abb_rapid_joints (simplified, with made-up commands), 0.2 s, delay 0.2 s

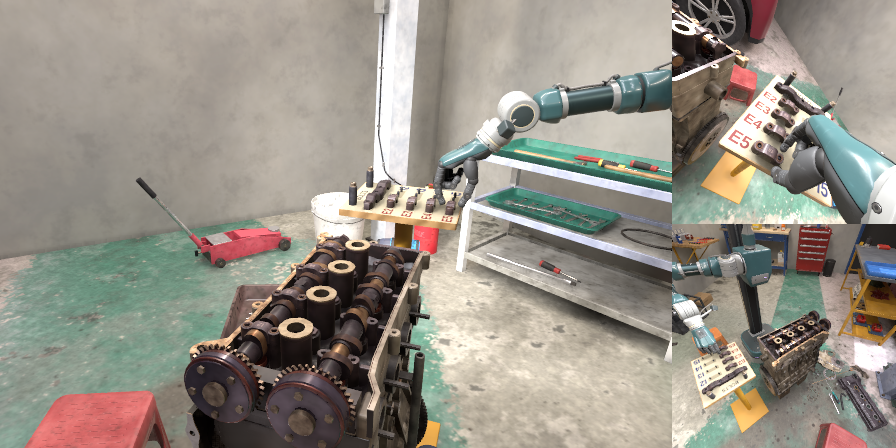R joints 84 105 -95 117 79 -42 17, 412 -429 773, 2 7 -100, 100 0 2, 14, tips 15 27 124, 16 67 125, 6 43 73, -10 41 64, -22 40 59. Torso joints 521. Base. Camera 340 568 1102, 30 -88 -37, -95 -32 1
MoveAbsJ [83.8,104.9,-95.2,116.8,79.3,-41.6,16.9], v10, fine, tool0;
g_MoveTo 13.8;
Set_thumb [15.1,26.5,124.1];
Set_index [15.5,67.3,125.1];
Set_middle [6.0,43.3,73.1];
Set_ring [-10.3,40.9,63.8];
Set_little [-21.7,39.6,58.6];
Set_torso [521.0];
Set_base [0.0,0.0,0.0];

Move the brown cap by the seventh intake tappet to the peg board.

MoveAbsJ [85.3,104.2,-90.6,117.4,84.5,-46.6,11.9], v150, fine, tool0;
Set_thumb [15.2,26.6,124.1];
Set_index [15.4,67.0,125.1];
Set_middle [5.8,43.5,73.4];
Set_ring [-10.3,39.8,65.8];
Set_little [-21.4,39.6,58.6];
Set_base [-0.2,0.1,0.0];
